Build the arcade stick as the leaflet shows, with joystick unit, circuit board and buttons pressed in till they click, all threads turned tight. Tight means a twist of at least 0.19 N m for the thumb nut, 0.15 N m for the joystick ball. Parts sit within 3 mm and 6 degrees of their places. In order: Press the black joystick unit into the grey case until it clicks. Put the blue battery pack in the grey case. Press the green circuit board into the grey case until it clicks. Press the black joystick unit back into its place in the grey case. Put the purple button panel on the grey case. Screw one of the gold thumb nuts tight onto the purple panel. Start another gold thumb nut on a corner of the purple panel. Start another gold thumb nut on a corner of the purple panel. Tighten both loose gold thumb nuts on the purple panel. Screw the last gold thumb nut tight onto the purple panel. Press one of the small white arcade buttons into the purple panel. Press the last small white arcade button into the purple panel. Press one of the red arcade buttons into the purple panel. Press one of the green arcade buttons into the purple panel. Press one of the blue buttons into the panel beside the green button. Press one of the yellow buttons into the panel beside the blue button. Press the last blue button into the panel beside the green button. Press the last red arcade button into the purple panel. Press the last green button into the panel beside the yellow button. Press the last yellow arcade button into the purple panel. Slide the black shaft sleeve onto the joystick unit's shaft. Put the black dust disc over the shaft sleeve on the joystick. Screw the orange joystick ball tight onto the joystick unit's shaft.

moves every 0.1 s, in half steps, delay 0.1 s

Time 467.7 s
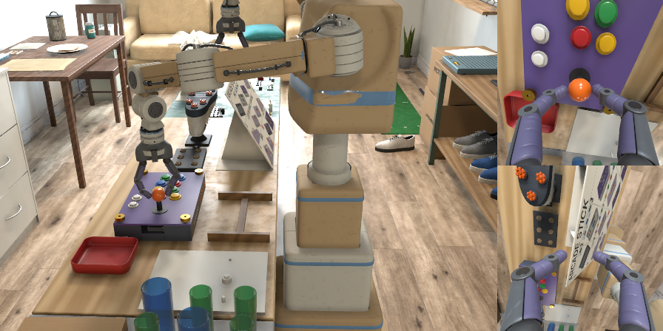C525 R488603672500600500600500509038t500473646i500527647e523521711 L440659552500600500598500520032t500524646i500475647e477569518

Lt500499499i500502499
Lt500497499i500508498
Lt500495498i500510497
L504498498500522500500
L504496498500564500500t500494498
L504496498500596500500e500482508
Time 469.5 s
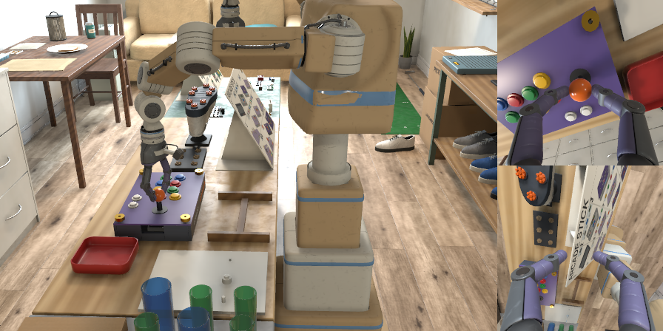C525 R488603672500600500600500509038t500473646i500527647e523521711 L440659552500600500439500421029t500523646i500478646e476559521

L504498498500610500500e500508502
L504498498500608500500e500508502
L502498498500608500500
L502498498500608500500e500500508
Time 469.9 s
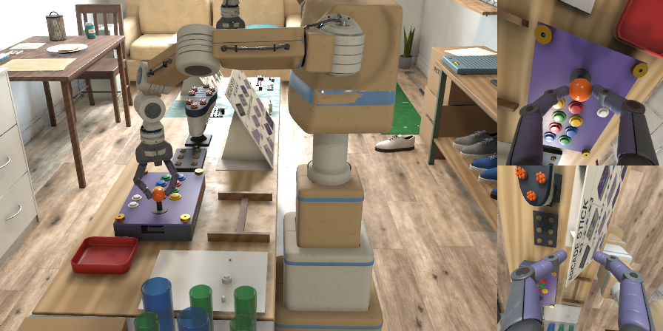C525 R488603672500600500600500509038t500473646i500527647e523521711 L440659552500600500403500478029t500523646i500478646e476559520

L504498498500610500500e500506504
L504498498500606500500e498506504
L504498498500608500500e498502506
L504498498500606500500e500506504
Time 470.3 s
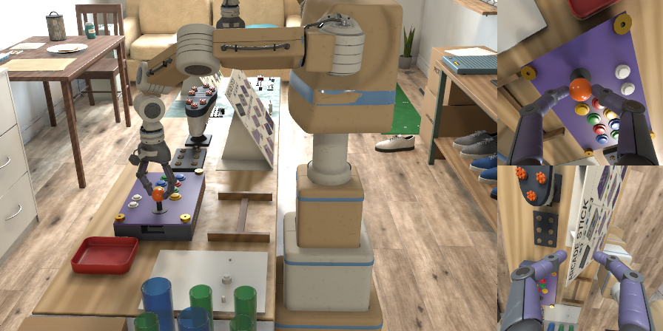C525 R488603672500600500600500509038t500473646i500527647e523521711 L440659551500600500415500553029t500523646i500478646e476559521

L504498498500610500500
L504498498500608500500e500502506
L504498498500606500500e500502506
L504498498500606500500e498506504
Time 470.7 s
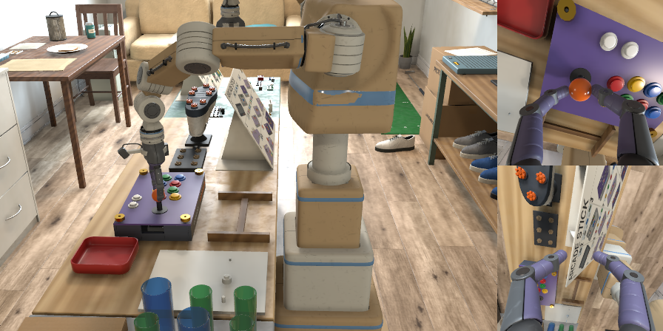C525 R488603672500600500600500508038t500473646i500527647e523521711 L440659552500600500477500597029t500523646i500478646e476558521

L504498498500608500500
L504498498500608500500
L504498498500608500500
L504498498500584500500
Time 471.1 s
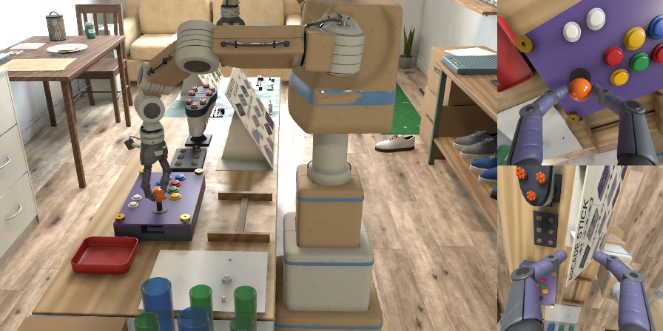C525 R488603672500600500600500508038t500473646i500527647e523521711 L440659552500600500559500581029t500523646i500477646e476556522

L504498498500544500500
hold
hold
Lt500496499i500506499
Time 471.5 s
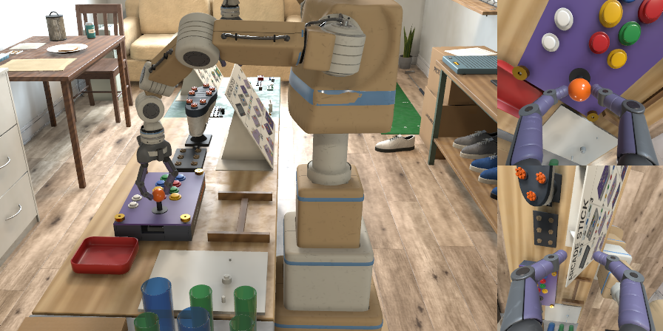C525 R488603672500600500600500509038t500473646i500527647e523521711 L440659552500600500580500560029t500522646i500477646e476555523

Lt500499500i500502500
Lt500501500i500499500
Lt500503500i500497500
L502498496t500505500i500495500
Lt500506500i500495500
Li500497500
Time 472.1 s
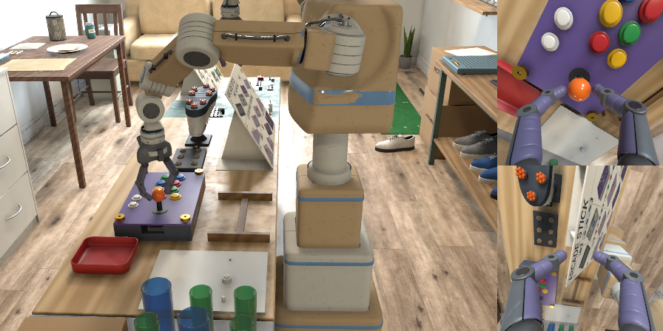C525 R488603672500600500600500508038t500473646i500527647e523521711 L441659552500600500580500560037t500526646i500472647e476555523

Li500499500
L502496498500492500500
L502496498500458500500
L502498498500418500500
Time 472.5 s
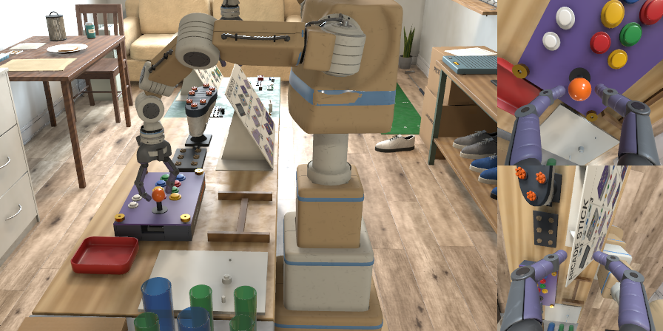C525 R488603672500600500600500509038t500473646i500527647e523521711 L440659552500600500576500564043t500530646i500471647e476555523

L504498498500398500500
L504498496500394500500
L504498498500392500500
L502498498500394500500
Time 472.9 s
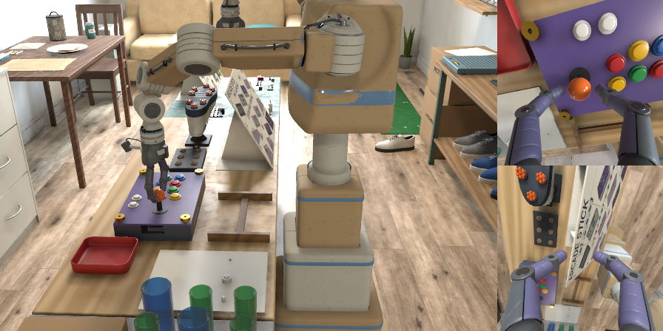C525 R488603672500600500600500509038t500473646i500527647e523521711 L440659552500600500504500600043t500530646i500471647e476560521

L504498498500396500500
L504498496500394502500
L504498498500392502500
L502498498500394500500
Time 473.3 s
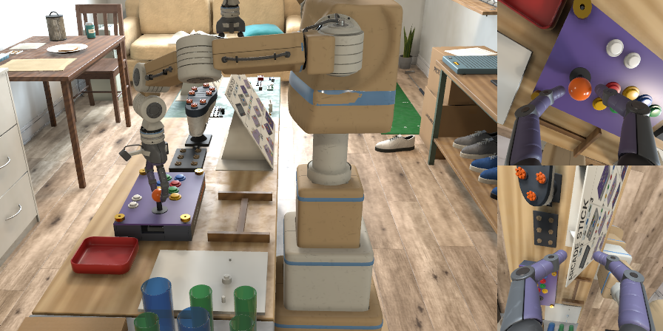C525 R488603672500600500600500509038t500473646i500527647e523521711 L440659552500600500441500580043t500530646i500471647e476563519

L502496498500394500500
L504498498500394500500e502508504
L504498496500392500500
L504498498500392500500e500500508
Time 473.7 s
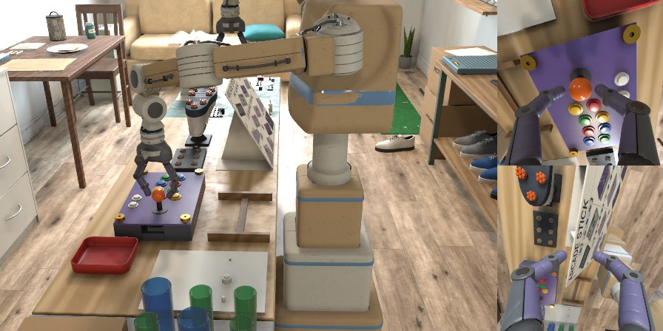C525 R488603672500600500600500508038t500473646i500527647e523521711 L440659552500600500401500517043t500530646i500471647e476567518

L504498498500392500500
L502496498500392500500e499498510
L502498496500392500500e499494510
L502496498500394500500
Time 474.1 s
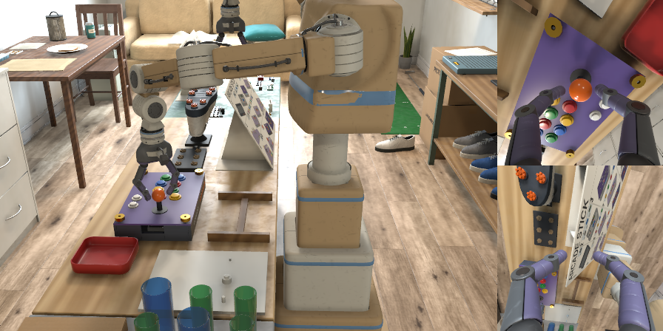C525 R488603672500600500600500509038t500473646i500527647e523521711 L440659552500600500418500442043t500530646i500471647e476567518

L504498498502394500500e498504504
L504498498502394500500e498500504
L504496498500392500500
L504496498500392500500e500502506
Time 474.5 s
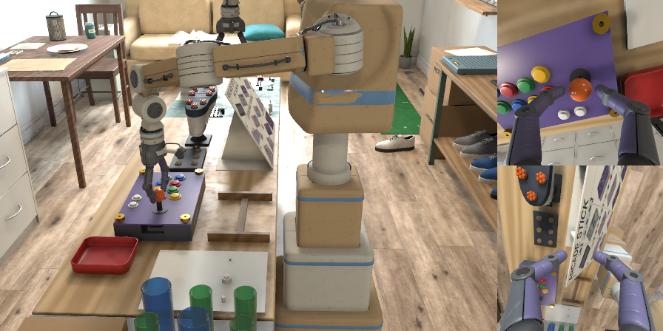C525 R488603672500600500600500509038t500473646i500527647e523521711 L440659552500600500482500402043t500530646i500471647e476566518

L504498498500394500500e500498506
L502498498500392500500e502500506
L504498498500390500500e502504504
L504498498500392500500e502504504
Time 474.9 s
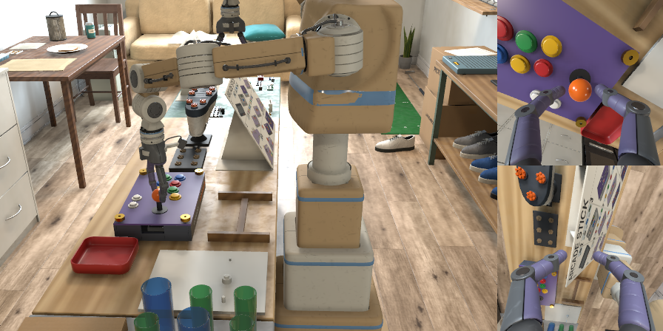C525 R488603672500600500600500508038t500473646i500527647e523521711 L440659552500600500555500417043t500530646i500471647e476567519

L502498496500392500500e502502504
L502498496500392500500e502502504
L502496498500394502500
L504496498500402502500
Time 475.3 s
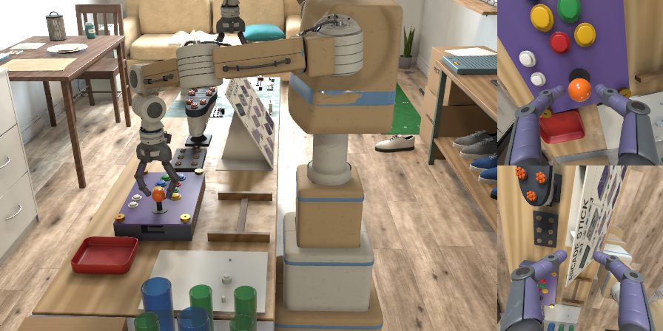C525 R488603672500600500600500508038t500473646i500527647e523521711 L440659552500600500599500489043t500530646i500471647e477568518

L504498498500436500500
L504498496500474500500
hold
hold
